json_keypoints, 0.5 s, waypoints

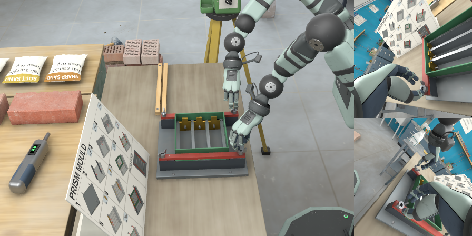R 451 -102 110, 1 0 -100, 17 99 0, 22, tips 13 22 105, 20 56 105, 6 56 106, -8 33 56. L 446 103 109, 1 -2 -100, -80 -60 0, 22, tips 13 -22 105, 20 -57 105, 5 -57 105, -8 -33 55. Base. Camera 582 1163 1065, 4 -78 -63, -100 -1 -5
{"right": {"points": [450.0, -101.7, 229.9, 447.0, -122.5, 109.9, 454.2, -81.0, 109.9], "thumb": [12.6, 21.7, 104.8], "index": [20.1, 56.4, 105.5], "middle": [5.8, 56.4, 105.6], "ring": [-8.2, 33.5, 55.5]}, "left": {"points": [445.4, 105.1, 229.0, 429.4, 90.5, 109.1, 462.8, 115.9, 108.9], "thumb": [12.7, -22.2, 104.5], "index": [19.8, -56.6, 105.2], "middle": [5.1, -56.8, 105.5], "ring": [-8.4, -33.5, 55.2]}, "base": [0.0, 0.0, 0.000]}

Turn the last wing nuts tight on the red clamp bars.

{"right": {"points": [450.1, -99.5, 228.8, 458.9, -118.8, 108.9, 441.8, -80.9, 108.7], "thumb": [12.8, 21.8, 104.8], "middle": [5.8, 56.3, 105.6], "ring": [-8.2, 33.5, 55.6]}, "left": {"points": [445.4, 106.9, 227.0, 440.0, 85.1, 107.3, 452.6, 124.7, 106.7], "thumb": [12.6, -22.3, 104.5], "index": [20.5, -56.6, 105.1], "middle": [5.1, -56.9, 105.5], "ring": [-8.4, -33.6, 54.9]}, "base": [0.1, 0.1, 0.000]}
